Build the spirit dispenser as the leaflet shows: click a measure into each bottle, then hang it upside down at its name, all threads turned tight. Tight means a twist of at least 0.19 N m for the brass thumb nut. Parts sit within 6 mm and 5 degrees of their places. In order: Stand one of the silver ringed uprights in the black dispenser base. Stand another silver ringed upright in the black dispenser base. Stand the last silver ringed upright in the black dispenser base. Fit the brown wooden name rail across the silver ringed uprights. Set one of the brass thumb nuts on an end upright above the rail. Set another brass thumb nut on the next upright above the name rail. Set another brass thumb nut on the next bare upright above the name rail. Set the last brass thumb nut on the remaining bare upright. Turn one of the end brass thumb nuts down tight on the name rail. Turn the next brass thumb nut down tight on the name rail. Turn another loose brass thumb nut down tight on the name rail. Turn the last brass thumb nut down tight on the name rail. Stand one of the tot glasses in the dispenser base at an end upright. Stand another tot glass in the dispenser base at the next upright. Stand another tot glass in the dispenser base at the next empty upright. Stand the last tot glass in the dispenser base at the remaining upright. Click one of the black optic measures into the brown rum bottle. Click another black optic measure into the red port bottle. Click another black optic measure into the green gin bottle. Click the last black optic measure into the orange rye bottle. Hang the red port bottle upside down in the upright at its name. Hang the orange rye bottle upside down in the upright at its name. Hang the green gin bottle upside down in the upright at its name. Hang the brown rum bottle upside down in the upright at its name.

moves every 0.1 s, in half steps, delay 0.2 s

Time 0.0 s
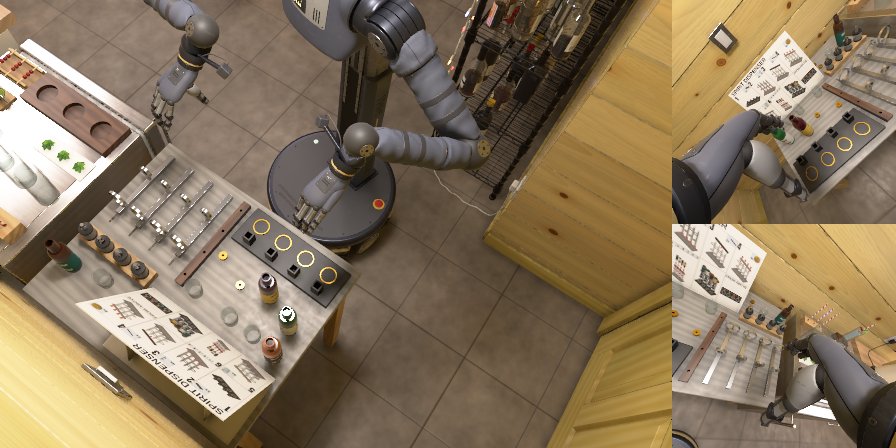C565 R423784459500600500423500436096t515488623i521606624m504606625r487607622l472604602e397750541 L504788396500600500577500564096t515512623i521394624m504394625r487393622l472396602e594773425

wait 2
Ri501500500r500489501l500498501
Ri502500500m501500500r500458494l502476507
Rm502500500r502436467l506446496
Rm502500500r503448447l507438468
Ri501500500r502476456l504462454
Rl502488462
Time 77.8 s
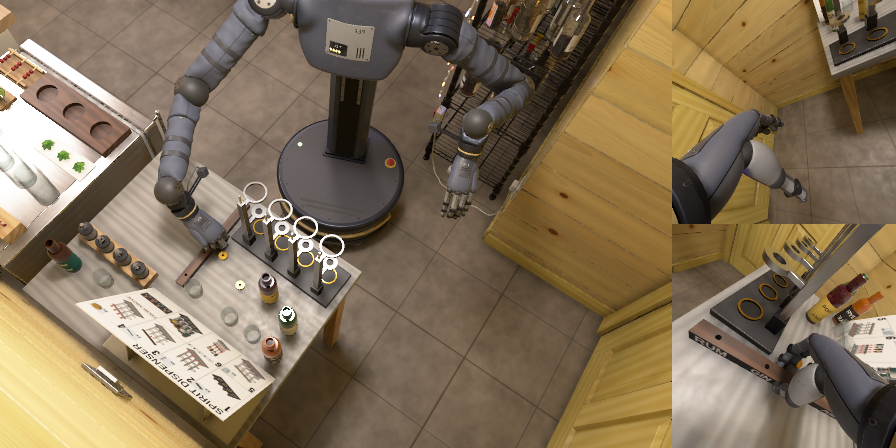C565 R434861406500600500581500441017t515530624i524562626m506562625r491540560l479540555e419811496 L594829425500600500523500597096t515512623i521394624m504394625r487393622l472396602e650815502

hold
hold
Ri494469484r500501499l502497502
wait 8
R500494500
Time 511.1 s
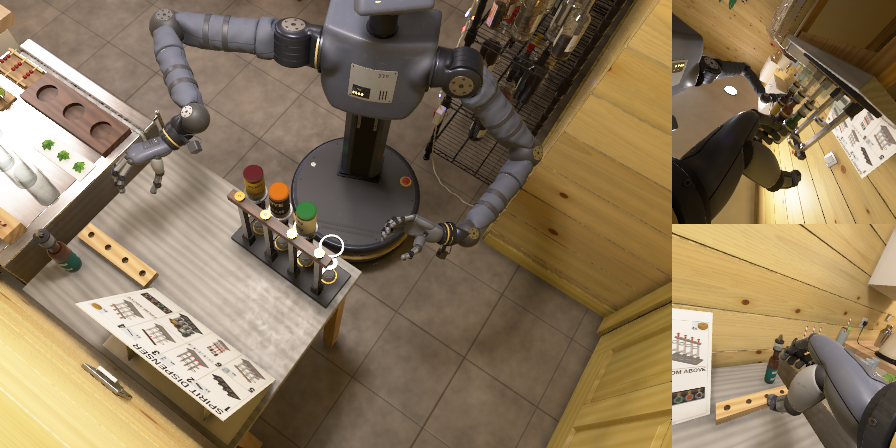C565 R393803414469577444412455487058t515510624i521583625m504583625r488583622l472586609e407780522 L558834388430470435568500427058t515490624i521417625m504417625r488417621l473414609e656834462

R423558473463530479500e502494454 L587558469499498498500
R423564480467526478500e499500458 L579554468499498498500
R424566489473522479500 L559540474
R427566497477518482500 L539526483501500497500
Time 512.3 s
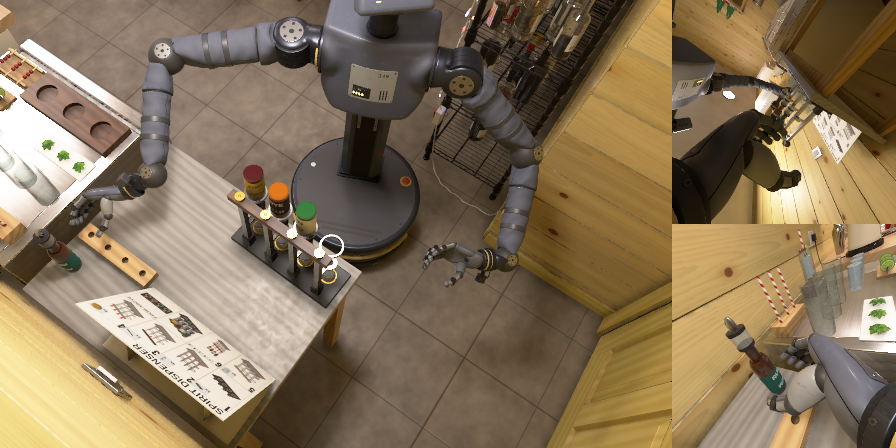C565 R354835404460548422410495543058t515510624i521583625m504583625r488583622l472586609e407788504 L587853377430472435569497427058t515490624i521417625m504417625r488417621l473414609e656833461

R476524503489502502500e510554505
R478524502488502503500e514558503
R478522500485502502500e520568502
R483518504488502503500e519560500
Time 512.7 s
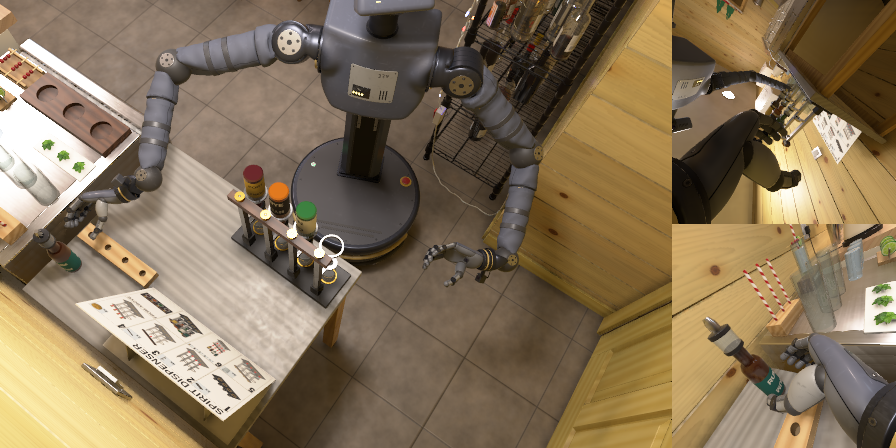C565 R349840405458542419411498545058t515510624i521583625m504583625r488583622l472586609e409800506 L587853377430472435569497427058t515490624i521417625m504417625r488417621l473414609e656834461

R492508505
R498498501
hold
hold
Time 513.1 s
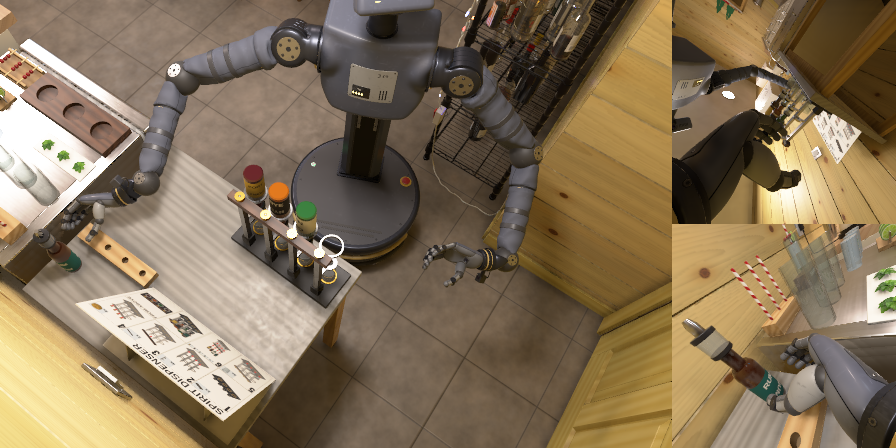C565 R345844406457535417411500546058t515510624i521583625m504583625r488583622l472586609e412811507 L587853377430472435569497427058t515490624i521417625m504417625r488417621l473414609e656834461

hold
R495502489
R490506478e513524475
R481512462498502501500e525542453
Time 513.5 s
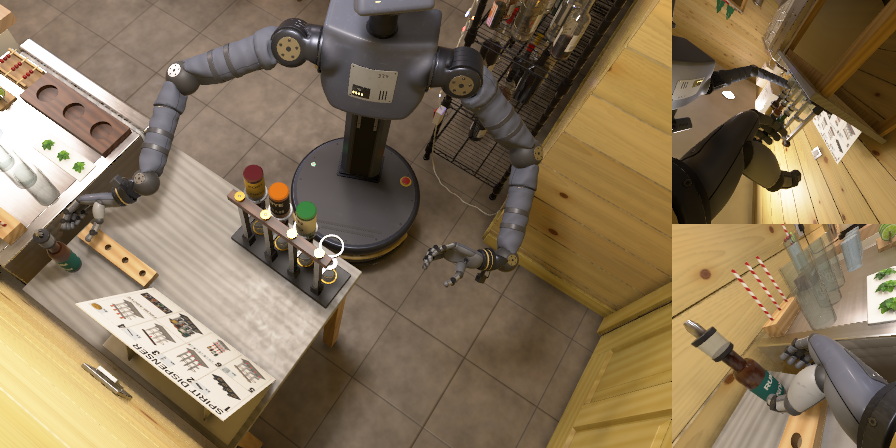C565 R345844405457535417411500546058t515510624i521583625m504583625r488583622l472586609e412811507 L587853377430472435569497427058t515490624i521417625m504417625r488417621l473414609e656834461

R473518451e535548432
R475520450e535536425
R478518457500500500500e534524431
R486510471e526514448
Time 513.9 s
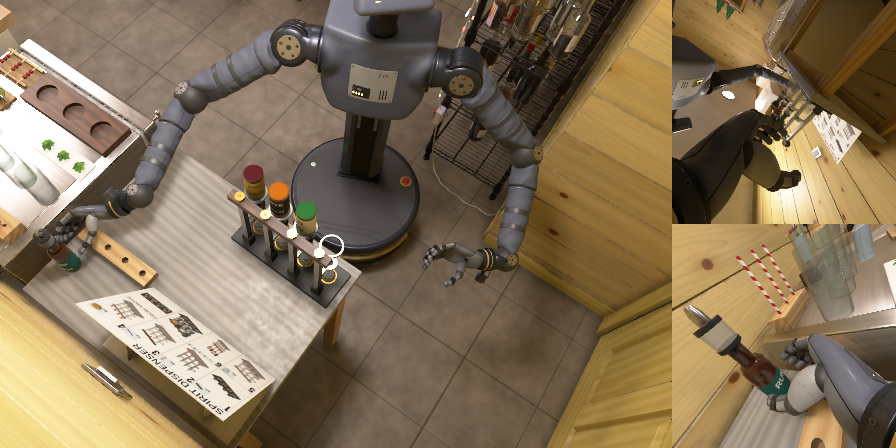C565 R340847396456534417412500547058t515510624i521583625m504583625r488583622l472586609e417818497 L587853377430472435569497427058t515490624i521417625m504417625r488417621l473414609e656834461

R495506484e516506469
R497502495e508502486
hold
R500500500
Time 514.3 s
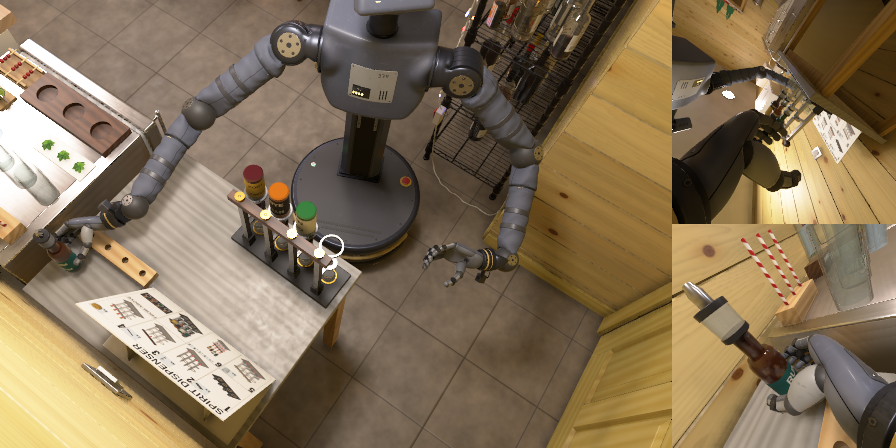C565 R338849390456534417411500546058t515510624i521583625m504583625r488583622l472586609e423822485 L587853377430472435569497427058t515490624i521417625m504417625r488417621l473414609e656833461

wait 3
Rt500505500i500495500m500495500r500495500l500496500
hold
Rt500505500i500495500m500495500r500495500l500496500
Rt500504500i500495500m500495500r500495500l500496500
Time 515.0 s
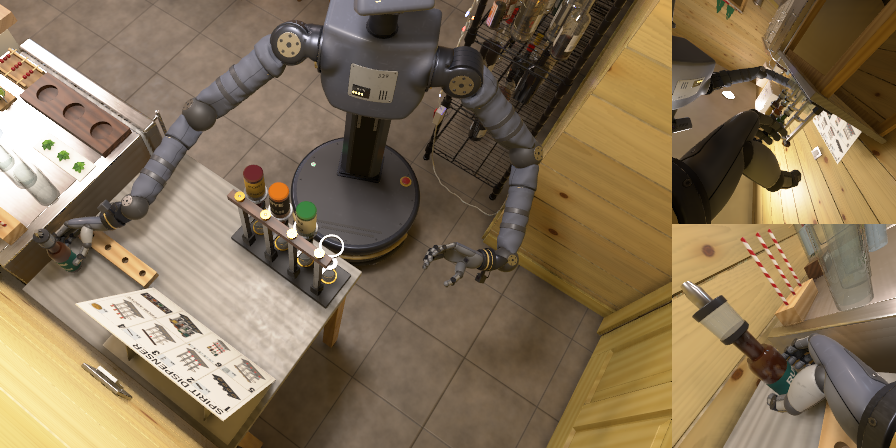C565 R338849391456534417412500547054t515512624i521581625m504581626r488581622l472583610e423822485 L587853377430472435569497427058t515490624i521417625m504417625r488417621l473414609e656833461

Rt500504500i500495500m500495500r500495500
Rt500504500i500498500m500499500r500495500l500496500
Rt500501500m500499500r500495500l500494500
Rt501514498i500493499m500496499
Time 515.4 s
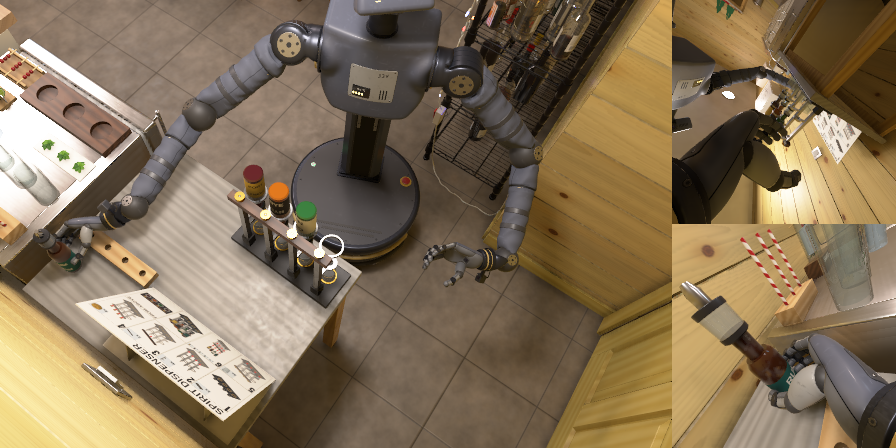C565 R337849391456534417412500547045t515516624i521576626m504577626r488575622l472579610e423822485 L587853377430472435569497427058t515490624i521417625m504417625r488417621l473414609e656833461

Rt502528493i500485497m500491497r500497499
Rt503537488i499481495m500489496r500495499
Rm500490497
Rt503537488i499480495m500488497l500498500
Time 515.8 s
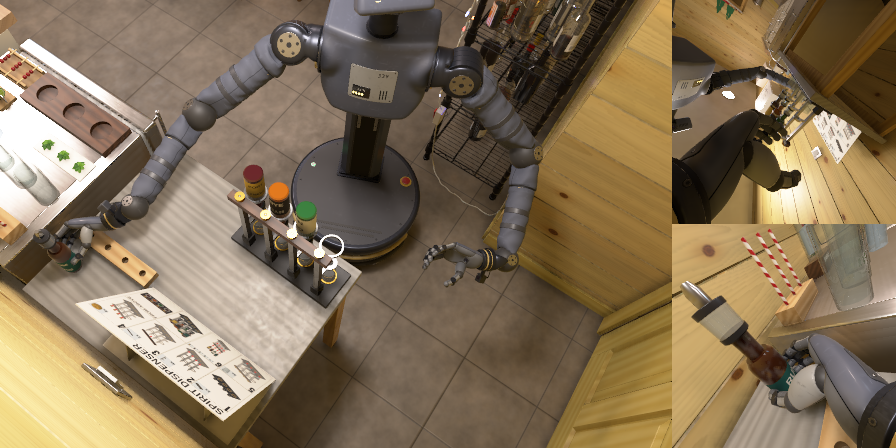C565 R338849390456534417412500547042t516518624i521575625m504575625r488573622l472573610e423822485 L587853377430472435569497427058t515490624i521417625m504417625r488417621l473414609e656833461

R498500501t502536488i500479495
Rr501495499
Rm501488497
hold
hold
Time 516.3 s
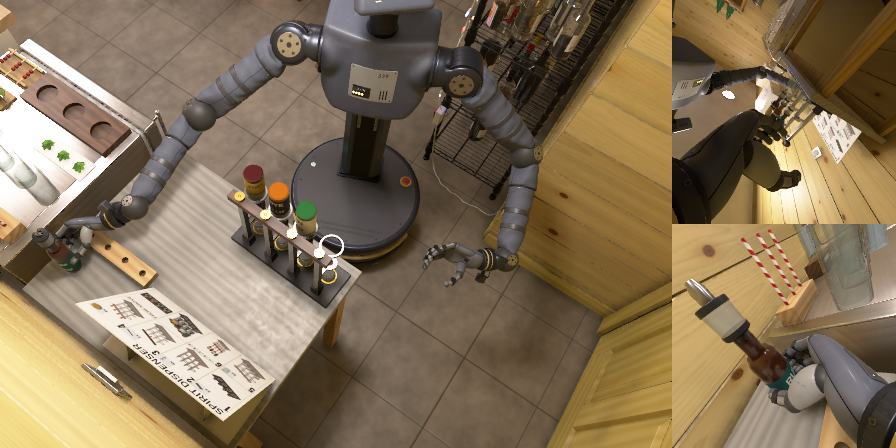C565 R338849390456534417412500547041t516519624i521575625m503575625r487573622l472571610e423822485 L587853377430472435569497427058t515490624i521417625m504417625r488417621l473414609e656833461

R500490500e504506502
R501476502502498503500e501510509
R505452508502494515500e492508529
R513432520506490527500e487508551
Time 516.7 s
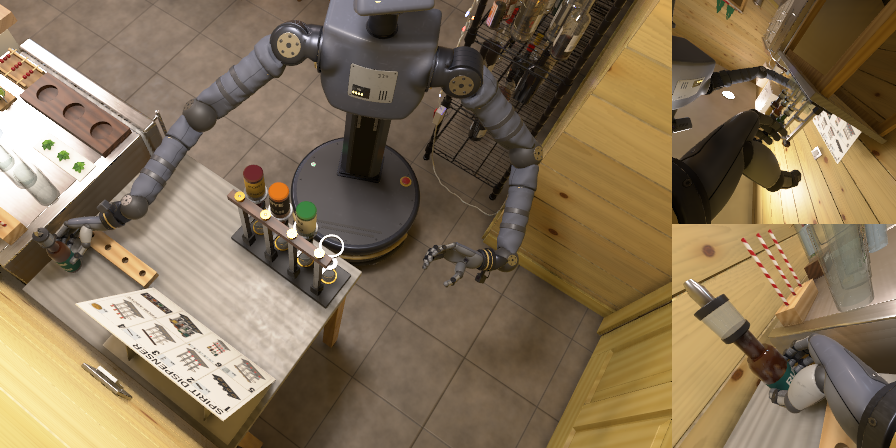C565 R337848390456534417411500546041t516519624i521575625m504575625r488573622l472571610e424822485 L587853377430472435569497427058t515490624i521417625m504417625r488417621l473414609e656834461

R525418532509484537500e482506576
R541412538512480542500e480502588
R556412536510480538500e483494589
R566416529509480532500
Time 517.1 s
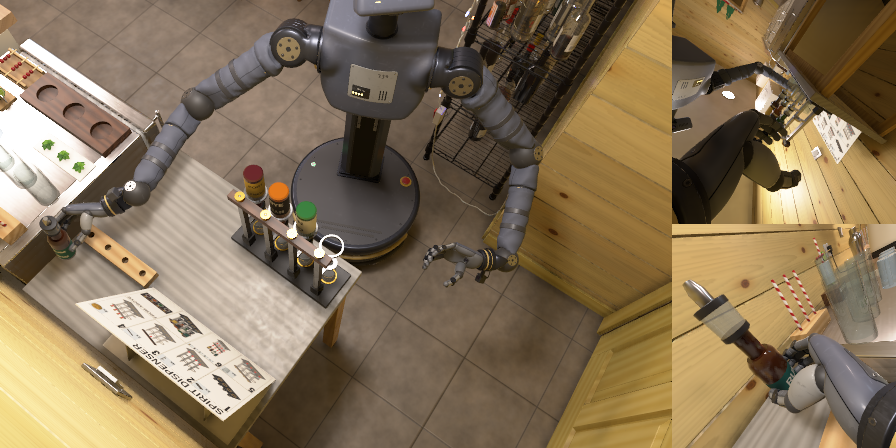C565 R341833396457530415410477537041t516519624i521575625m504575625r488573622l472571610e421824495 L587853377430472435569497427058t515490624i521417625m504417625r488417621l473414609e656834461

R573420522509482530500
R578422514508484528500
R582426509506486525500e480454546
R584428508505486523500e480450539
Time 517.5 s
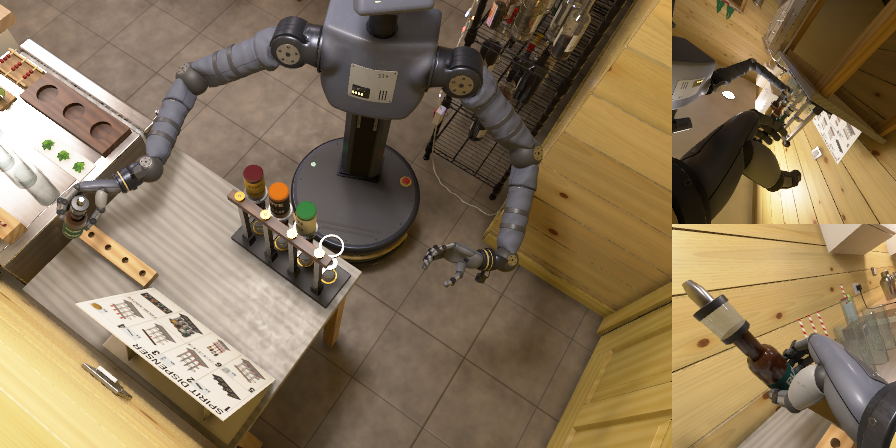C565 R357816401462527411415452522041t515519624i521575625m504575625r488573622l472571610e416820514 L587853377430472435569497427058t515490624i521417625m504417625r488417621l473414609e656834461

R584428506503488524500e484454527
R587430502504490526500e487460517
R587432499504490526500e489464509
R588434496503490524500e489466502
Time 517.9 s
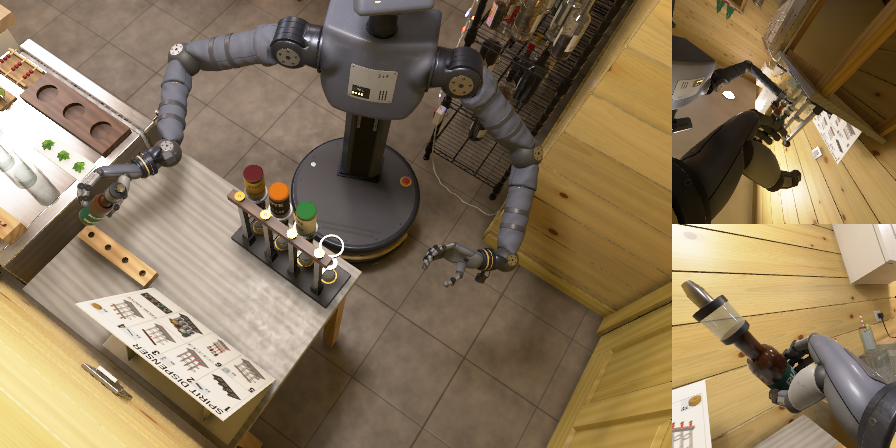C565 R375800403466524409424436512041t515519624i521575625m504575625r488573622l472571610e412810522 L587853377430472435569497427058t515490624i521417625m504417625r488417621l473414609e656834461

R589436495503492524500e492478495
R591438494504494526500e494486487
R592438491504496526500e496500479
R591438490503496527500e501516468
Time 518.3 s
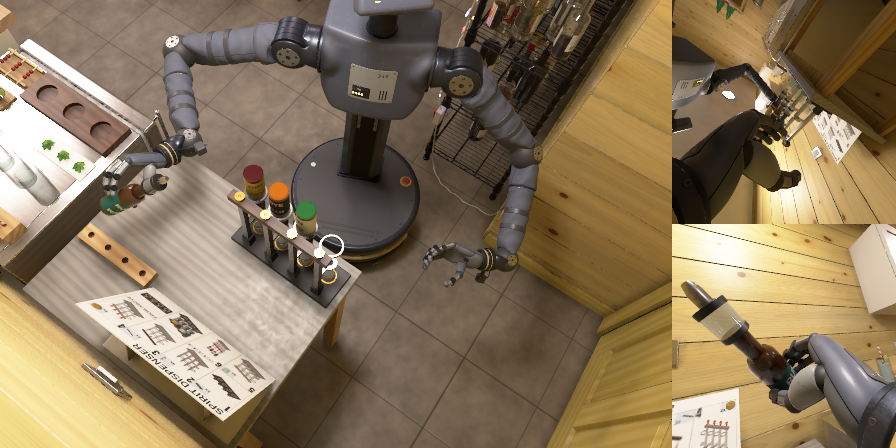C565 R395786402467521408437423505041t515518624i521574625m504575625r488573622l472571610e410803523 L587853377430472435569497427058t515490624i521417625m504417625r488417621l473414609e656834461

R592442489504496528500e502522463
R594444488505496530500e506524454
R596446486505498530500e508528442
R596446486505500530500e512528433
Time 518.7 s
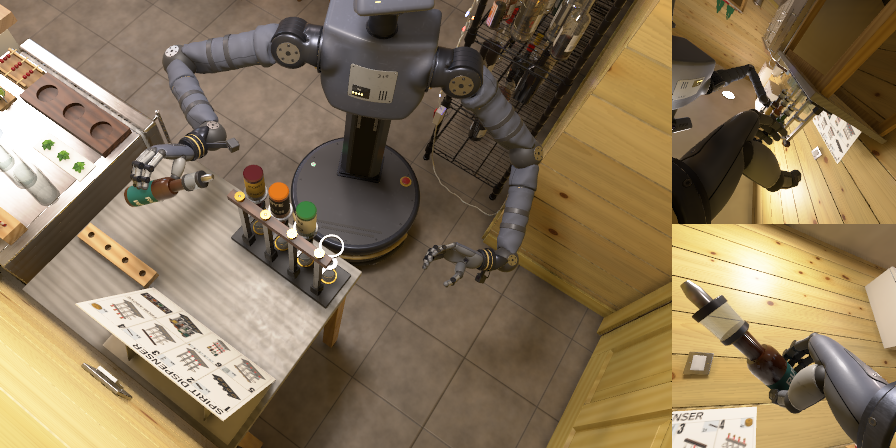C565 R416773399465517408455411501041t515518624i521574625m504575625r488573622l472571610e410805516 L587853377430472435569497427058t515490624i521417625m504417625r488417621l473414609e656834461

R596448484504500533500e515524427
R598450483505500535500e517518423
R599454484506502536500e523510417
R600454482509504540500e525500413
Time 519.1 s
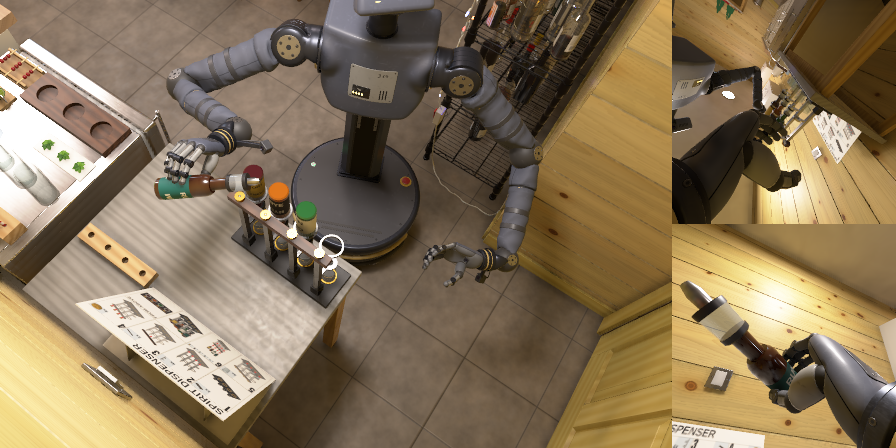C565 R437761396461512408478403497041t515518624i521574625m504575625r488573622l472571610e413811501 L587853377430472435569497427058t515490624i521417625m504417625r488417621l473414609e656834461

R601458480508506542500e529492411
R601462480508508542500e532488413
R603466479510510546500e537478413
R603470479512512549500e539468416
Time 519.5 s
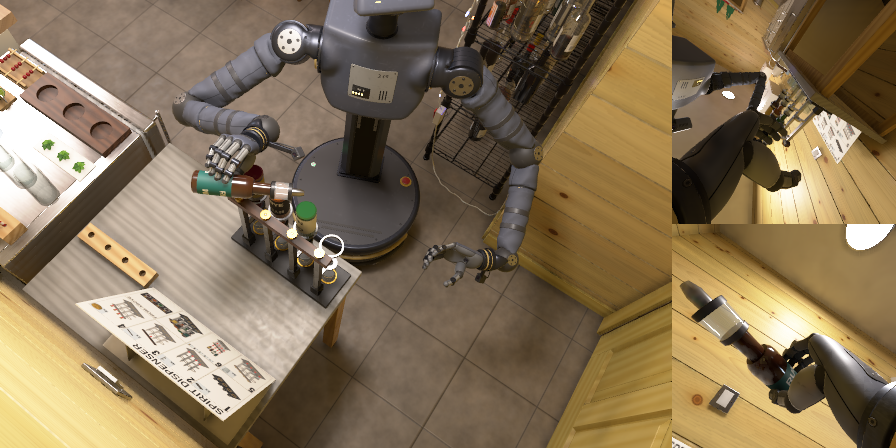C565 R459752392455505411508401491041t515518624i521574625m504575625r488573622l472571610e419812482 L587854377430472435569497427058t515490624i521417625m504417625r488417621l473414609e656834461

R604478477514514552500e539462420
R602484478517516556500e543456425
R596494479518518558500e544456434
R587504480519520556500e546456442 L501498502
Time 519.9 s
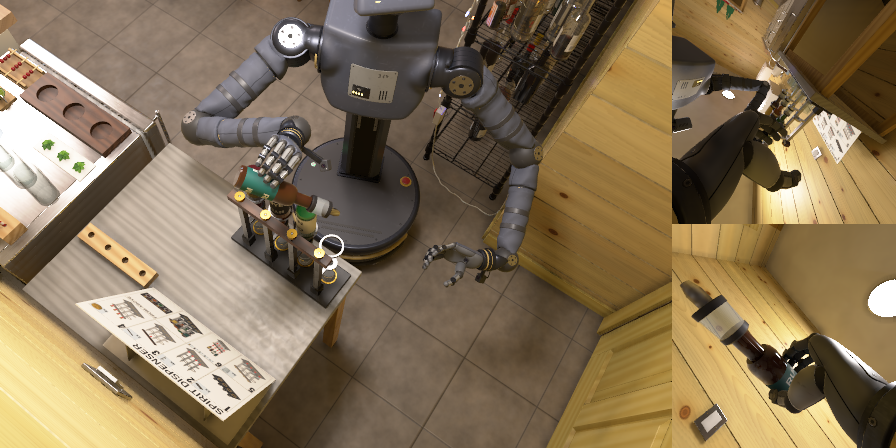C565 R482746387446494416543412478041t516518624i521574625m504575625r488572622l472571610e428806463 L587854377430472435569497427058t515490624i521417625m504417625r488417621l473414609e656834461

R577516484521522555500e540458451
R570526486524524556500e543462456
R559538488524524556500t501537487i499481495m500489497r500495499e541470464
R551548491524524553500e537470469
